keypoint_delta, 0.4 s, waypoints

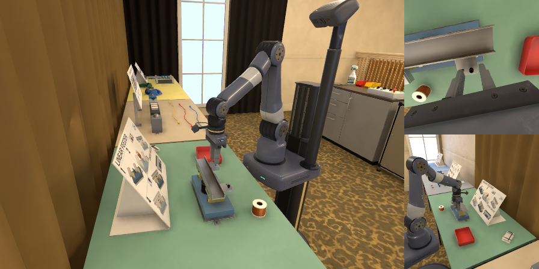R 60 463 865, -1 100 0, -34 -1 94, 32. Base. Camera 586, 1 38 93, 100 -2 0

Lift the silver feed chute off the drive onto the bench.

R500482497501501496498501505 B500500500
